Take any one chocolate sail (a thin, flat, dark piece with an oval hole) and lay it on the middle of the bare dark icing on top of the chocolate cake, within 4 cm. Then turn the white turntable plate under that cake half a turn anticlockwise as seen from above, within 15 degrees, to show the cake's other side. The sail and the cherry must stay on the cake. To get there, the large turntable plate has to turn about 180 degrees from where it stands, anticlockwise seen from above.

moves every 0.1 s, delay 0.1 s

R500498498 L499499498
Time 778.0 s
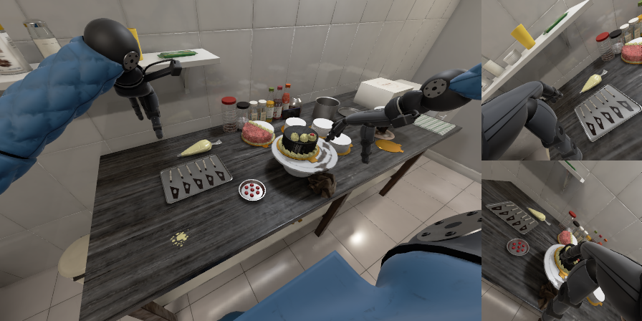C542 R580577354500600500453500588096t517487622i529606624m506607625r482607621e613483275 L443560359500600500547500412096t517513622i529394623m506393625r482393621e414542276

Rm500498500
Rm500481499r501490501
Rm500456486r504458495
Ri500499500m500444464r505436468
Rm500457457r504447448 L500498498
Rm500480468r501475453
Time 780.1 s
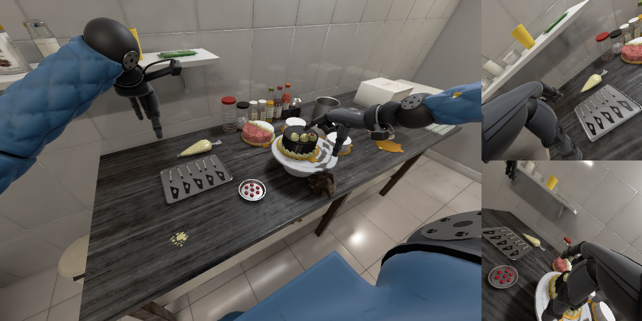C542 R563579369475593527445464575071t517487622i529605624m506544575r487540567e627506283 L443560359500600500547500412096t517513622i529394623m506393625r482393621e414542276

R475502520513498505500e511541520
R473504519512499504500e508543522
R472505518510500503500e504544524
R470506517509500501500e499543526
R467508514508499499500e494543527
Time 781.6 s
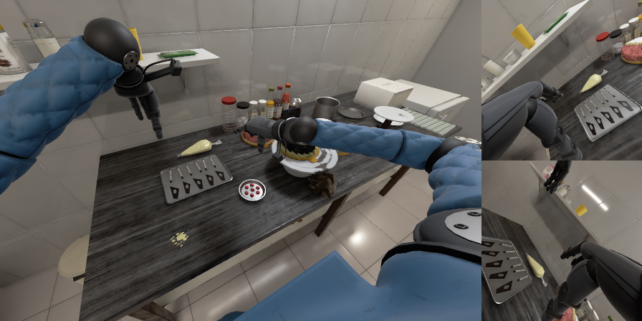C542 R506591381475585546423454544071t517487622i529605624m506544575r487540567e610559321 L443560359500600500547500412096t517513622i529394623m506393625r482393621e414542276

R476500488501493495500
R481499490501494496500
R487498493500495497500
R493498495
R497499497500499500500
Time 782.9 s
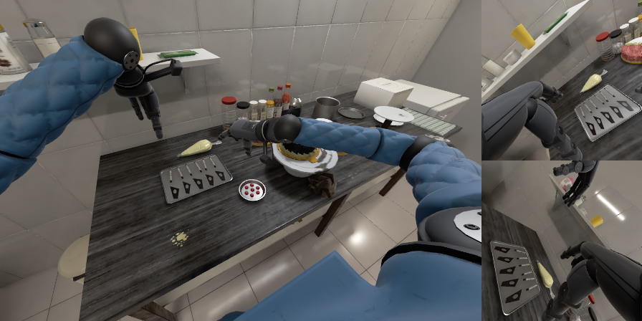C542 R497591376476587544416459536071t517487622i529605624m506544575r487540567e604561325 L444560359500600500547500412096t517513622i529394623m506393625r482393621e414542276

R499498498
hold
R499499498 L499500498
R499504499e498513500 L499504499e503511502
R499511499e497523499 L499511499e505522504
R500518499e498527500 L500518499e505529505
R500521499e498529500 L500521499e504532505
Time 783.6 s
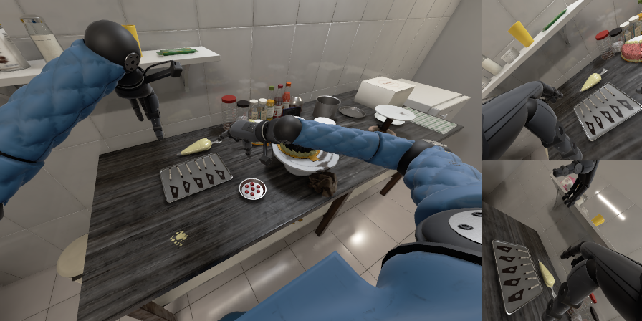C542 R497592376476587544416459536071t517487622i529605624m506544575r487540567e603564324 L444561358500600500547500412096t517513622i529394623m506393625r482393621e416546276

R500526498e498532500 L499527498e504536504
R499522498e498528500 L499523498e503531504
R499517498e498523502 L500517498e503525504
R499516498e498523502 L500516498500500500500e502523505
R500519498e498524502 L500519498e502525505
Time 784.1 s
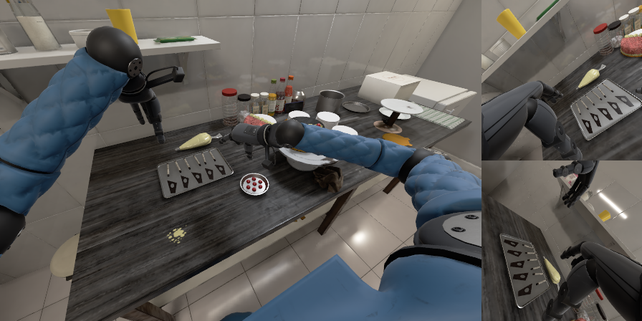C542 R498593373476587544416459536071t517487622i529605624m506544575r487540567e605568321 L445562356500600500547500412096t517513622i529394623m506393625r482393621e418552276

R500519499e498525502 L499519499e502526505
R500518499e498524502 L499518499e502526505
R499517498e498524503 L500518498e502526505
R500519498e498525502 L500519498e502528505
R500519499e498525502 L500519498e502528505
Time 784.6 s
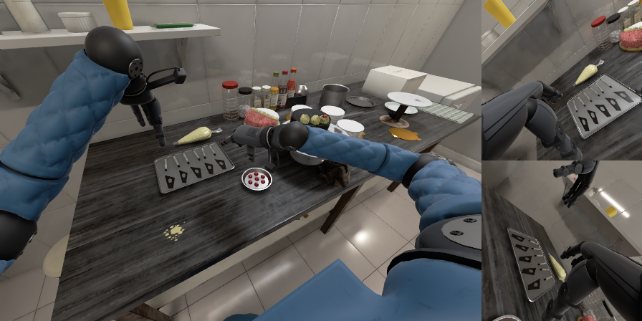C542 R500593370476587544416459536071t517487622i529605624m506544575r487540567e606569319 L447562353500600500547499412096t517513622i529394623m506393625r482393621e421555275

R500518499e498525502 L500518498e503527506
R500516498e498525503 L500516498e504527506
R500512498e498523504 L500513497e504525507
R499506498e498517502 L500506497e505517505
R500500498e498509501 Le505507502
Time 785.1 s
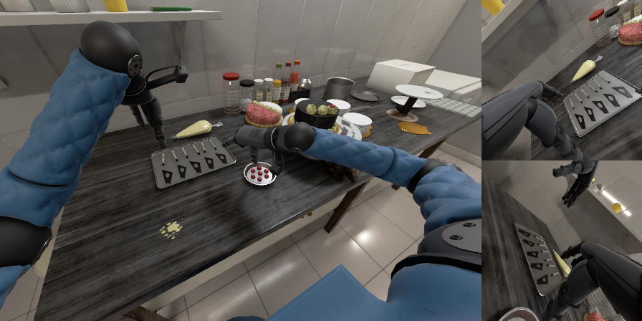C542 R502591366476587544416459536071t517487622i529605624m506544575r487540567e608571316 L449560349500600499547499412096t517513622i529394623m506393625r482393621e424558275

hold
hold
L499500499
hold
R497499500500499499500t500504501i499491501
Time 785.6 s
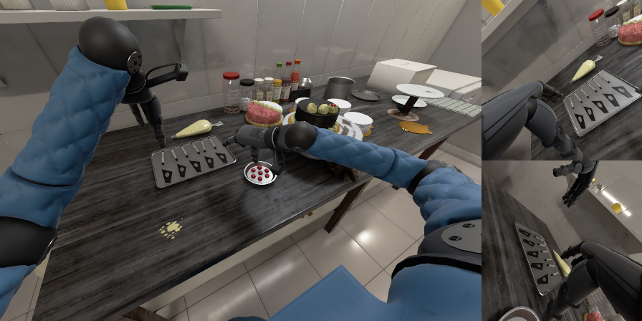C542 R502590366476587544416459536071t517487622i529605624m506544575r487540567e608571316 L449560349500600499547499412096t517513622i529394623m506393625r482393621e425558275

R490498504498496498500t500510502i499485502
R482498510496493496500t500511502i499484498
R474499516494490493500t500512500i499487492
R467501520492487491500t500511496i499488486
R462504522490484490500t500510491i499490487
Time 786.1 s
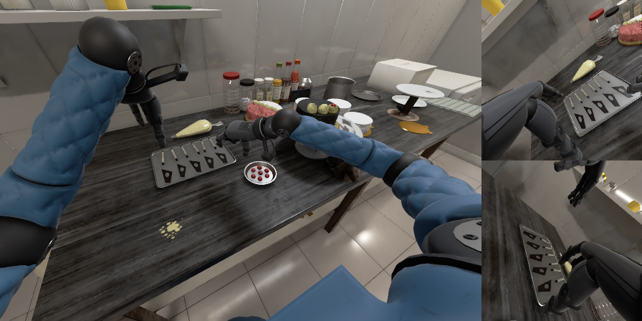C542 R491591373480593532408471525044t517503623i527582617m506544575r487540567e593571326 L449560349500600499547500412096t517513622i529394623m506393625r482393621e425558275

R461509521490483490500t500512485i499491492
R465515519491484491500t500511487i500497497
R470521517492485491500t500509492i500497499
R477526513492487492500t500501502i500495499m500500499r500500499
R483529509493488492500t500502499i500499500m500499500r500499500
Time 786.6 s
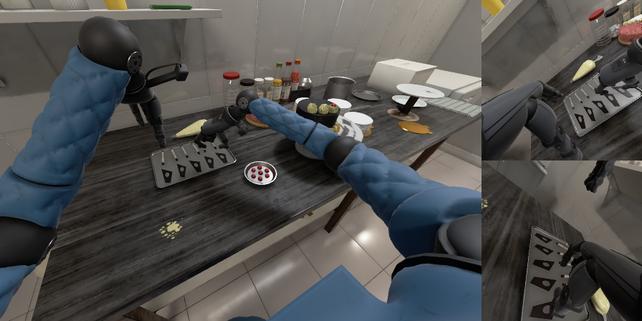C542 R473602382491599509400491499025t517517609i526573609m506544575r487540567e561568335 L449560348500600499547499412096t517513622i529394623m506393625r482393621e425558275

R489529506494489493500t500504498i500497499m500500499r500500499
R493526504495491494500t500502497i500502500m500500501r500500501
R497522501497494496500
R500515499t500499500
R501508498
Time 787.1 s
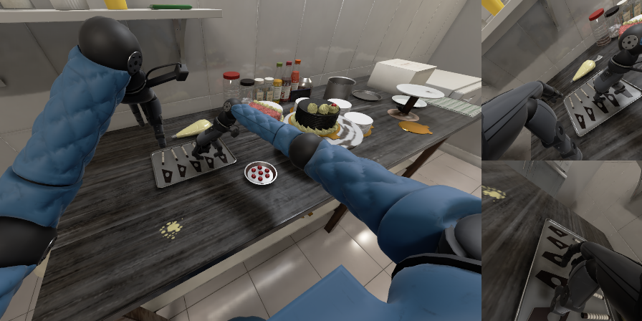C542 R470615385499600500401499485023t517519607i526573609m506544575r487540567e544566334 L449560348500600499547499412096t517513622i529394623m506393625r482393621e425558275

R501502498
hold
Rr500500499
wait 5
R501499498
R501501498500499500500
R501503498
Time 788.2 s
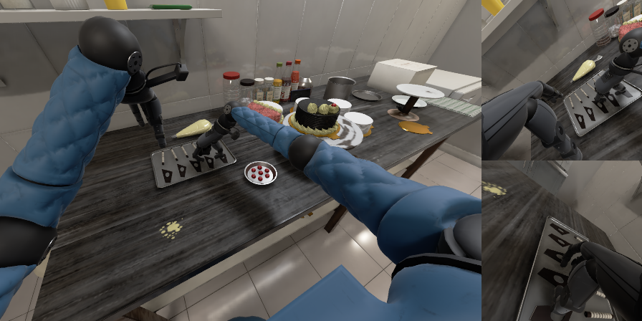C542 R470617385500600500401500485023t517519607i526573609m506544575r487540566e544567334 L449560348500600499547499412096t517513622i529394623m506393625r482393621e425558275

R501503497
R501504498
R501504498
R500503498
R500504498
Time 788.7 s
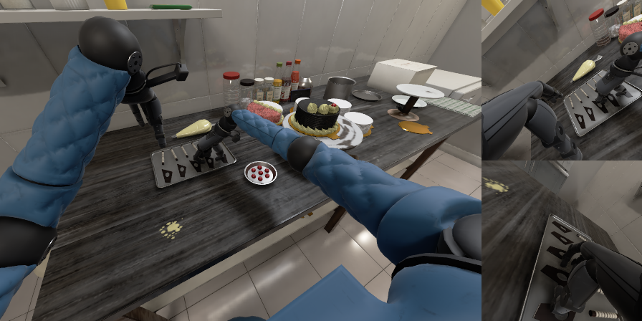C542 R471619385499600500401499485023t517519607i526573608m506544575r487540566e543567333 L449560348500600499547499412096t517513622i529394623m506393625r482393621e425558275

R500498498
hold
Ri500501501
hold
hold
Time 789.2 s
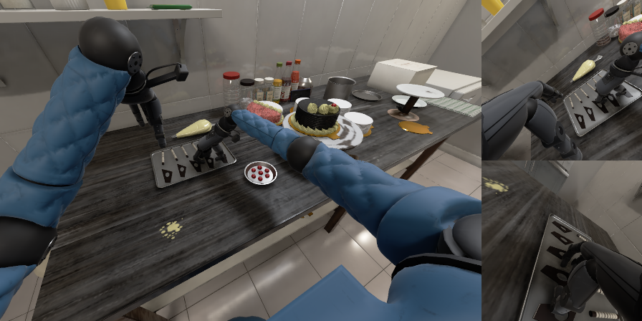C542 R471619385499600500401499485023t517519607i526574609m506544575r487540566e543567333 L449560348500600499547499412096t517513622i529394623m506393625r482393621e425558275

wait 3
R501499498
hold
Ri500500501
hold
Rt500503500i500497500
Rt500505500i500495500
hold
R500499498i500495500
Ri500495500
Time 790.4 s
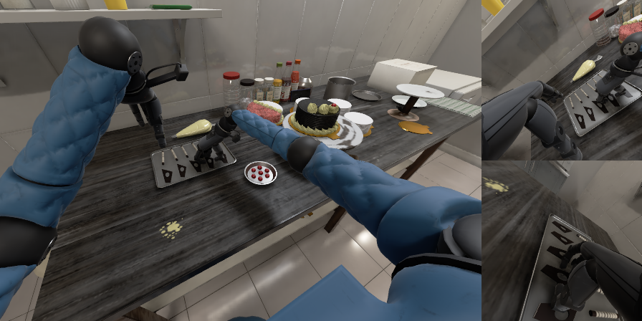C542 R471619385499600500401499485016t517524607i526569609m506544575r487540566e543567333 L449560348500600499547499412096t517513622i529394623m506393625r482393621e425558275

Rt500501500i500495500
Rt500502500i500495500
Rt500503500i500495500
Rt500501500i500500501
Rt500502499i500498499m500500498r500500499
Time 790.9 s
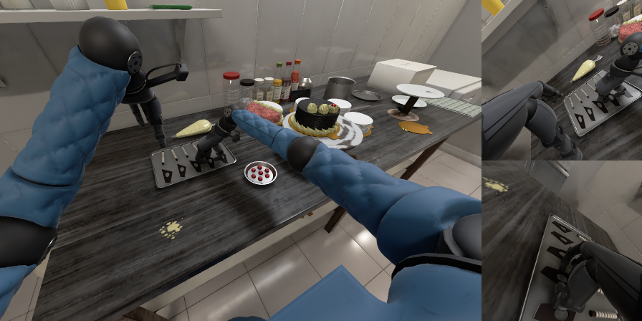C542 R471619385499600500401500485012t517525608i525564609m506544575r487540566e543567333 L449560348500600499547499412096t517513622i529394623m506393625r482393621e425558275

Rm500500497r500500497
Rt500503499i500496498
Ri500496499m500500497r500500497
Rm500500497r500500497
hold
Rm500500497r500501498
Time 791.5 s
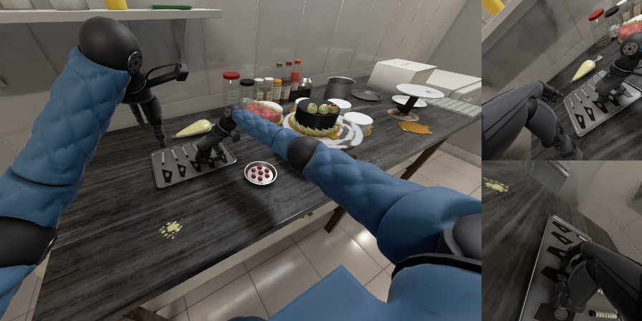C542 R471619385499600500401499485012t517526608i526564609m506544570r487540562e543567333 L449560348500600499547499412096t517513622i529394623m506393625r482393621e425558275

R500497498
R500493498
R501486498500500500500
R502480498
R503475498500501500500
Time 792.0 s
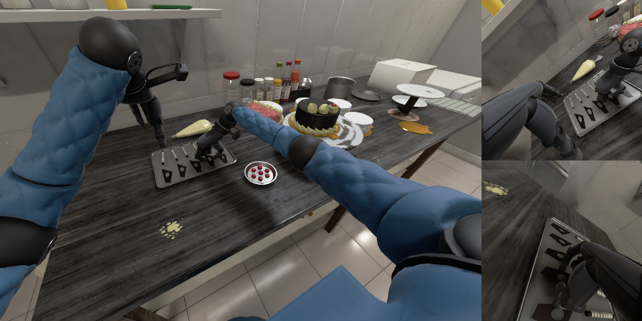C542 R471614385500600500401500485012t517526608i526564610m506544568r487541561e545566334 L449560348500600499547499412096t517513622i529394623m506393625r482393621e425558275

R505470499500502500500
R509464501501504500500
R512459502502505500500
R519456503502506499500
R524453506502507500500
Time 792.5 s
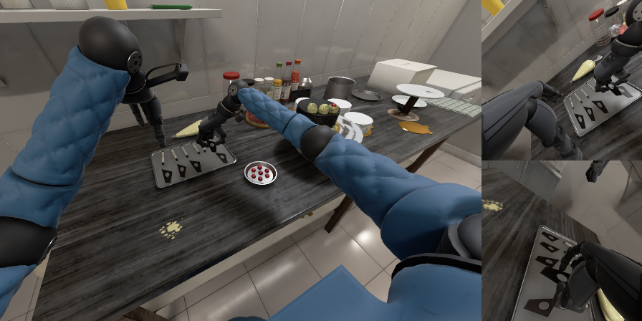C542 R477595386500600503400500493012t517526608i526564610m506544568r487541561e554560337 L449560348500600499547499412096t517513622i529394623m506393625r482393621e425558275

R529454507502507500500e523480505
R533458508501507500500
R537462510501507500500
R540464510502507500500
R542467511502507500500
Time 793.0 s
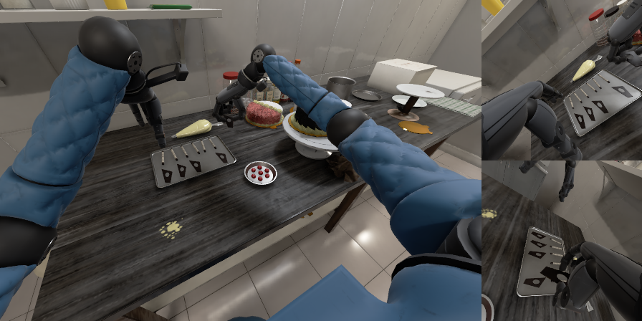C542 R496572392500600506400500506012t517526608i526564610m506544568r487541561e568551338 L449560348500600499547499412096t517513622i529394623m506393625r482393621e425558275

R543470512502507499500
R545474512502507499500
R546476512502507500500
R548479513502506500500
R548482513502506500500
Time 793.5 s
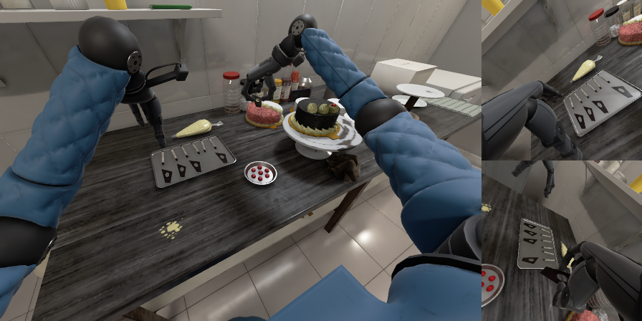C542 R522559401501600510402499520012t517526608i526564610m506544568r487541561e581545336 L449560348500600499547499412096t517513622i529394623m506393625r482393621e425558275

R549485513502507499500e517487495
R550487513502507499500
R550490513503507500500
R550494514503507500500
R549498513502507499500
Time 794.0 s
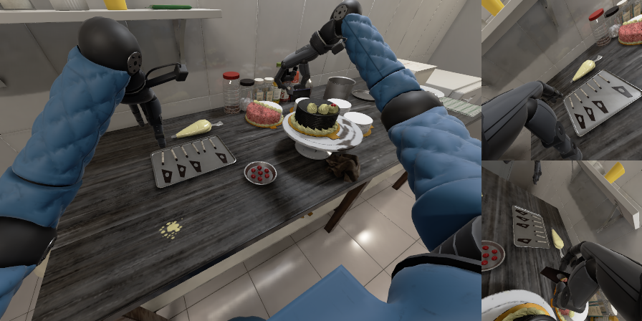C542 R550554410503599514405498532012t517526608i526564610m506544568r487541561e591540333 L449560348500600499547499412096t517513622i529394623m506393625r482393621e425558275

R546502512502507499500
R541506511502506500500t502501499
R535509509502505500500
R529513507
R523516505501502499500
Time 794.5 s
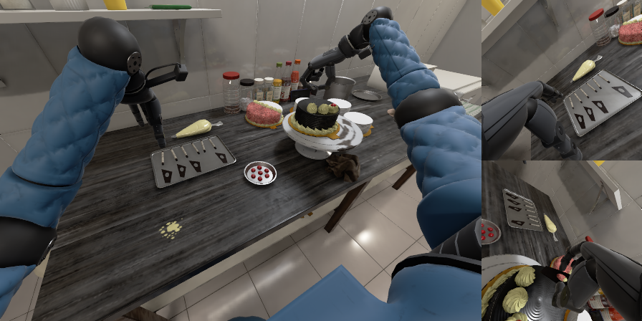C542 R572559417504599516409497541012t518526608i526564610m506544568r487541561e594539332 L449560348500600499547499412096t517513622i529394623m506393625r482393621e425558275

R515516503
R509516500
R504513499
R501509498
R500504498
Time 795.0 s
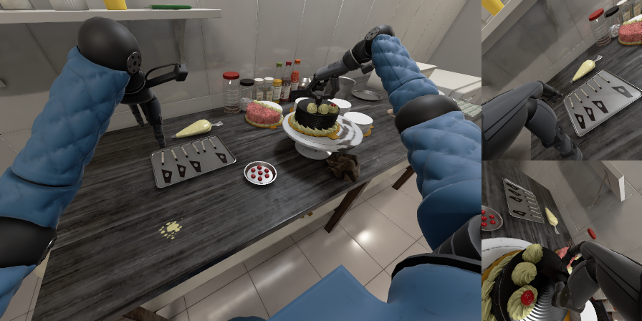C542 R577567418505599516409497542012t518526608i526564610m506544568r487541561e596542331 L449560348500600499547499412096t517513622i529394623m506393625r482393621e425558275

hold
hold
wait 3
R498498497
hold
hold
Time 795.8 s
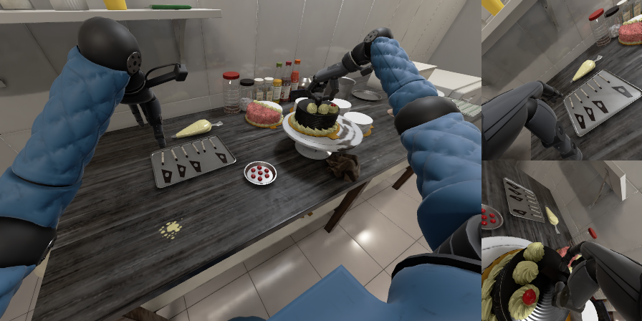C542 R577568418505599516409498542012t518526608i526564610m506544568r487541561e596542331 L449560348500600499547499412096t517513622i529394623m506393625r482393621e425558275

hold
R500501498
R500503498
R501504498
R501504498
R501504498
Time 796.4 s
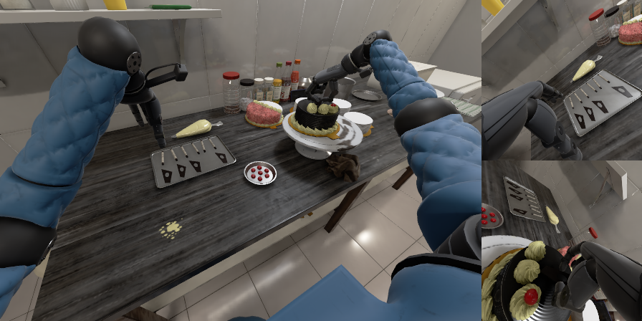C542 R577570418505599516409498542012t518526608i526564610m506544568r487541561e596543331 L449560348500600499547499412096t517513622i529394623m506393625r482393621e425558275

R500503498
R500501498t499501499i499495497
R500500498
hold
hold
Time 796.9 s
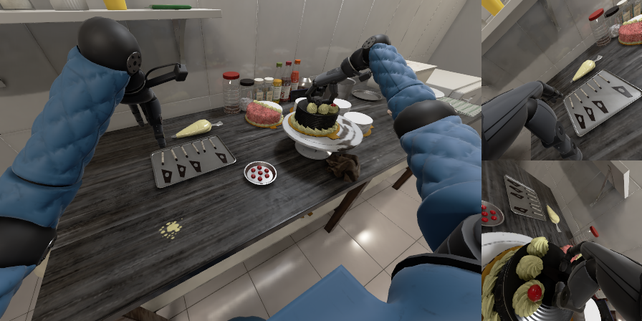C542 R578572419505599516409498542012t517526608i525564609m506544568r487541561e596544331 L449560348500600499547499412096t517513622i529394623m506393625r482393621e425558275

hold
Ri500498499
Rt501500500i500500501
Rt500499500i500501500
Rt500498500i500502500
Rt499497500i500504499
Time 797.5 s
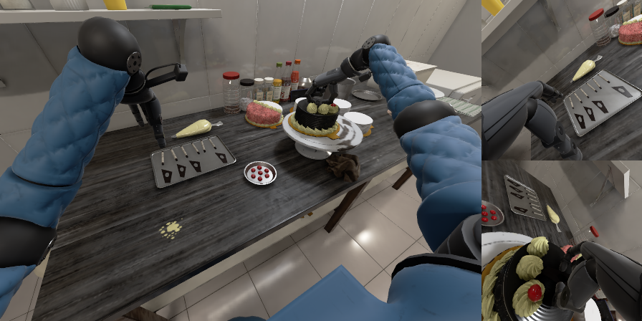C542 R578572419505599516409498542012t517525608i526564609m506544568r487541561e596544331 L449560348500600499547499412096t517513622i529394623m506393625r482393621e425558275

Rt500497500i501506500m500500503r500499503
Rm500500505r500499504
Rm500500505r500499505
Rm500500504
Rr500500502
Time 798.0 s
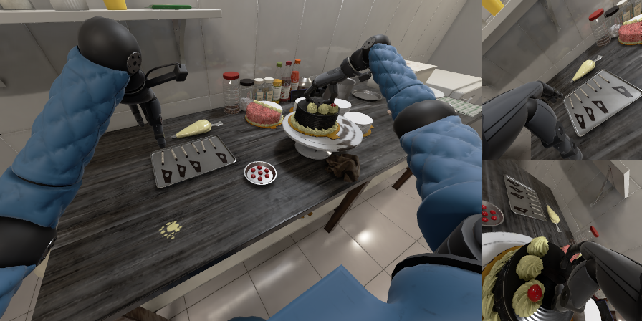C542 R578572419505599516409498542019t517522608i526570609m506544573r487540565e596544331 L449560348500600499547499412096t517513622i529394623m506393625r482393621e425558275

R499497498
R499494498t500501500r500500501
R498487496
R495480493
R492477490501502500500
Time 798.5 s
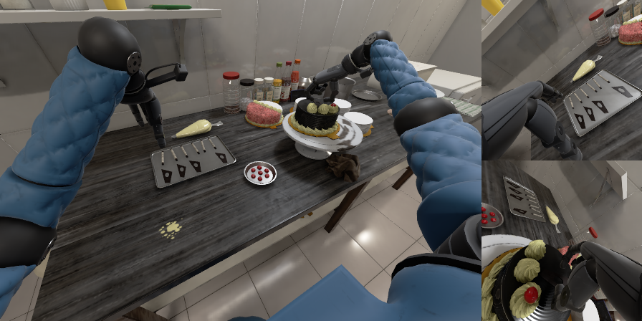C542 R577567418505599516409498542018t517523608i526570609m506544574r487540567e596542331 L449560348500600499547499412096t517513622i529394623m506393625r482393621e425558275

R488477486502506501500e517502490
R486481484504512501500e526505484
R486487484506518502500
R487490485507522502500
R486492485508525503500
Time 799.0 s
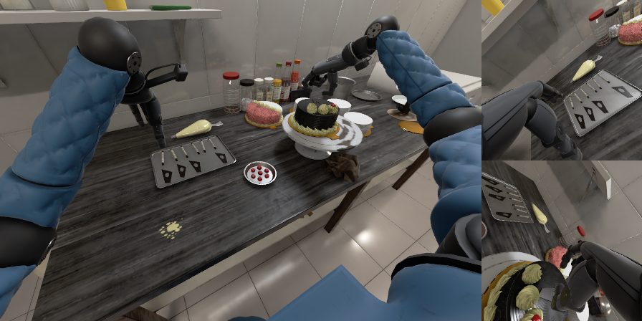C542 R570559411509597523424491565018t517523608i526570609m506544574r487540567e610545321 L449560348500600499547499412096t517513622i529394623m506393625r482393621e424558275

R484493484509526504500
R483494483509526503500
R483494483509526503500
R484496484509526503500
R484498484508527503500
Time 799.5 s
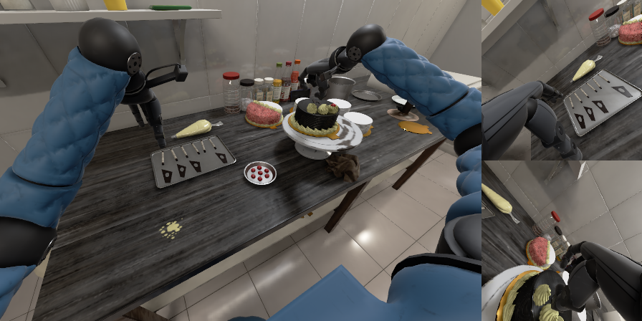C542 R562556403518592534465474590018t517523608i526570609m506544574r487540567e616545316 L449560349500600499547499412096t517513622i529394623m506393625r482393621e425558275

R484498484509527503500
R484497484509527503500
R483499484509527503500
R483500485508526502500e466510524
R485501486507525502500e466507522
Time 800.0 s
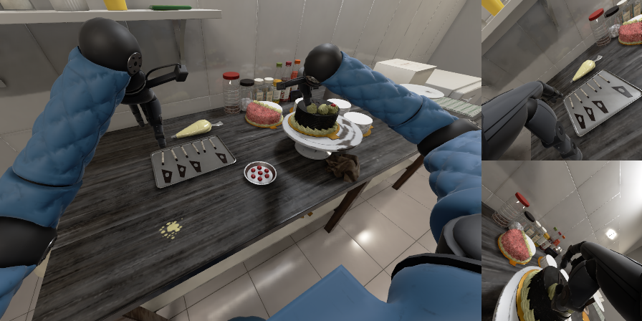C542 R554556395531588537514458590018t517523608i526570609m506544574r487540567e604551326 L449560349500600499547499412096t517513622i529394623m506393625r482393621e425558275

R485501488506521502500e472495518
R486501491504513501500e483476512
R494500494502508500500e495463505
R500501495501507500500e499462501
R499501496501506501500e495467501
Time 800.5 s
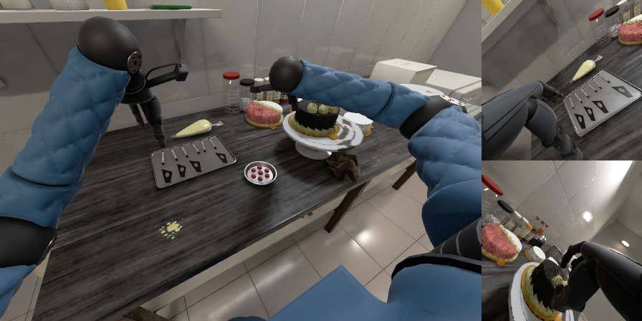C542 R550557391538586535536451579018t517523608i526570609m506544574r487540567e597538330 L449560348500600499547499412096t517513622i529394623m506393625r482393621e425558275

R497501496502506501500e491472502
R498502496502508500500e487472503
R497503496502508500500e484472502 Le501499501
R498501497502506501500e489480501
hold
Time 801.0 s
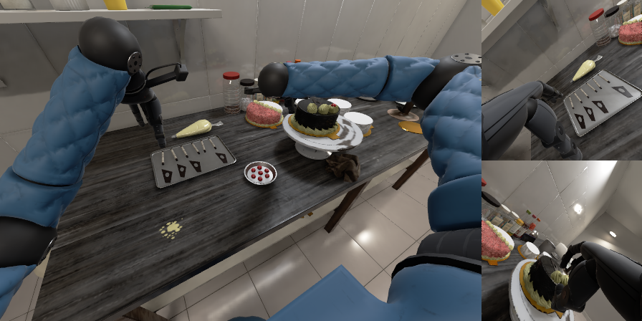C542 R549559390541585534547449572018t517523608i526570609m506544574r487540567e592523331 L449560349500600499547499412096t517513622i529394623m506393625r482393621e425558275

hold
R500499498
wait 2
Rt502500500i500501501m500500501
Rt520511503i501515506m500500511r500500504
Rt541531498i503538507m500521540r500504526
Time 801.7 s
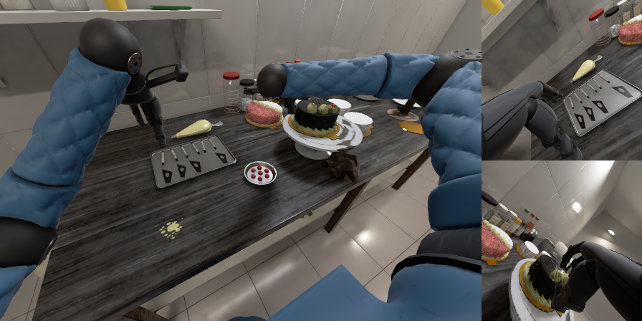C542 R549559390541585533547449572018t522524609i526574611m506543577r487540567e592523331 L449560349500600499547499412096t517513622i529394623m506393625r482393621e425559275

Rt548550485i506560494m500570547r498540551
Rt530561470i506557481m500602519r493591535
Rt502555467i504533482m500586492r491598504
Rt490534478i501512489r493569479
Rt492513492i500502498m500511492r498521487
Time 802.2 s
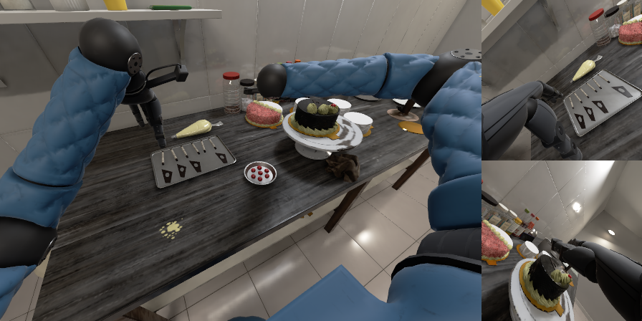C542 R549559390541585533547449572029t566597578i533640599m506646609r479637604e592523331 L449560349500600499547499412096t517513622i529394623m506393625r482393621e425559275

Rt497497503i498484514m500486509
Rt494482511i495452529m500441517r503467519
Rt484469512i492421526m500406491r507420509
Rt472458505i492421510m500416458r508406471
Rt468459495i495449498m500454452r505433450
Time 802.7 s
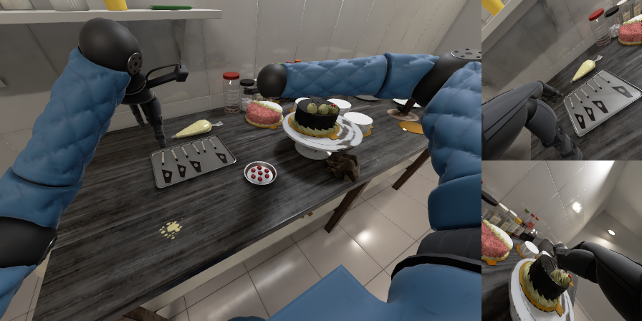C542 R549559390541585533547449572000t548573588i525570629m506556605r486564611e592523331 L449560349500600499547499412096t517513622i529394623m506393625r482393621e425559275

Rt478474494r501476456
Rt489487495i500494498
Rt490496495i500505502m500499497
R500500500t490495495r500500498
R500506502t490496496i501507503r500500499
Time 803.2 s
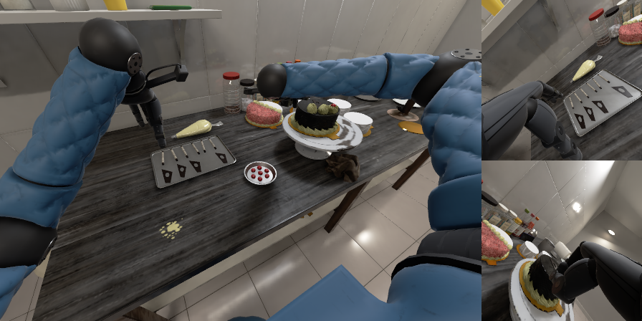C542 R549560390541585533547449572000t535548587i523536619m506544575r487540567e592523331 L449560349500600499547499412096t517513622i529394623m506393625r482393621e425558275

R499515505t491495494
R499524508t491496496i501510504
R500530509t491496494
R500533509t491495496
R499532508t492495494i501515508e489510506
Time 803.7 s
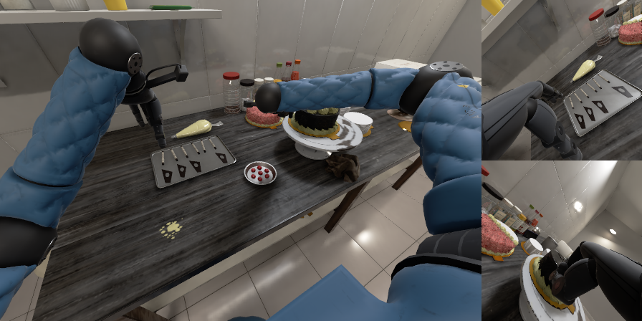C542 R549574395541585533547449572000t535547586i522531615m506544575r487540567e589530333 L449560349500600499547499412096t517513622i529394623m506393625r482393621e425558275

R499527505t492494495i501514507e490508505
R499519503t492494494i501515508e493510504
R500513501500500500500t492494495i501513506
R500507499i501515507
R500502498t497500498
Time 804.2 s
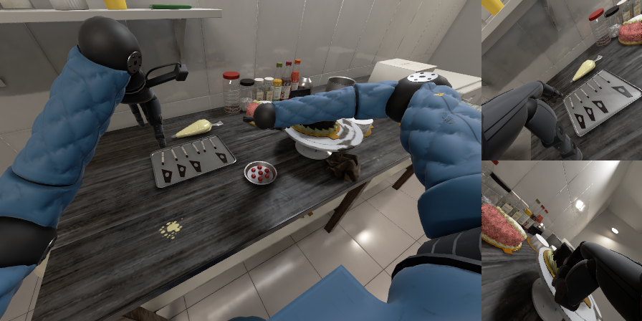C542 R549585397541585533547449572000t527541582i523545622m506544575r487540567e587533334 L449560348500600499547499412096t517513622i529394623m506393625r482393621e425558275

Ri500502501
Rt498501498
hold
Rt498502499i500498500
hold
R500498499i500499500
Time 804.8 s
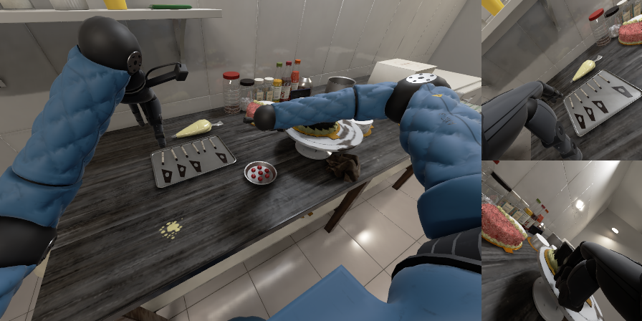C542 R549585397541585533547449572000t524543581i523547624m506544575r487540567e587533334 L449560348500600499547499412096t517513622i529394623m506393625r482393621e425558275

Ri500501500
R500498499t500501499
hold
Ri500502501
hold
R499500499i500501500
R499502498
R499504498
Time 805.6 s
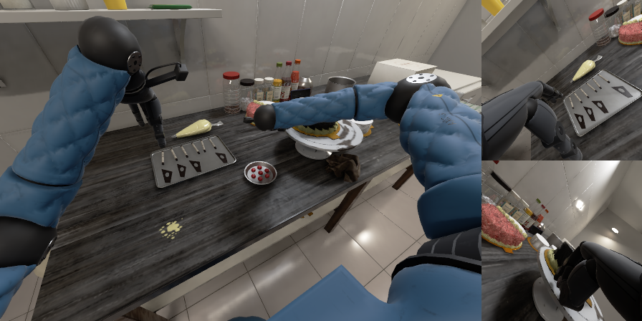C542 R549586398541585533547449572000t524543581i523547624m506544575r487540567e587534335 L449560348500600499547499412096t517513622i529394623m506393625r482393621e425558275

R499504498i500501500
R499504499
R500503499
R500504498
R500505498i500502501
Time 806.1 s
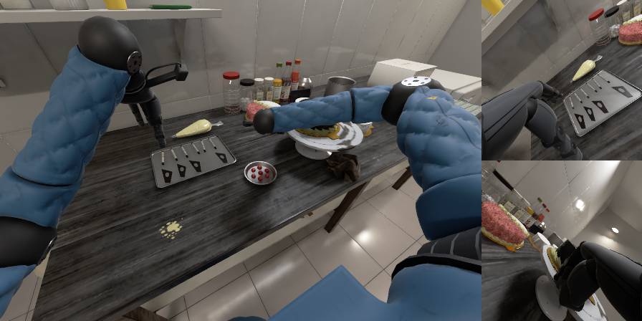C542 R548588398541585533547449572000t524543581i523547624m506544575r487540567e586535335 L449560348500600499547499412096t517513622i529394623m506393625r482393621e425558275

R500498499
hold
Rt499501500i500498499
hold
hold
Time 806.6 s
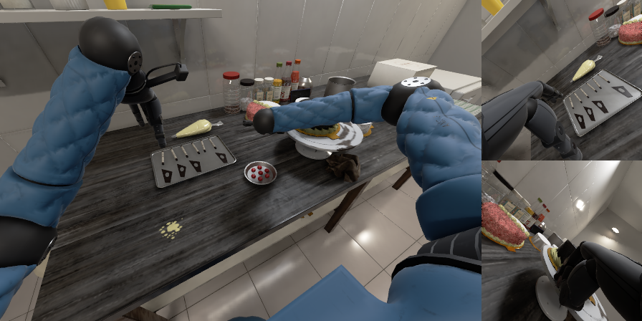C542 R548588398541585533547449572000t524544581i524548624m506544575r487540567e586535335 L449560348500600499547499412096t517513622i529394623m506393625r482393621e425558275

hold
R500500498i500501500
R500501498
hold
Ri500499500
hold
R500501499500500499500i500501500
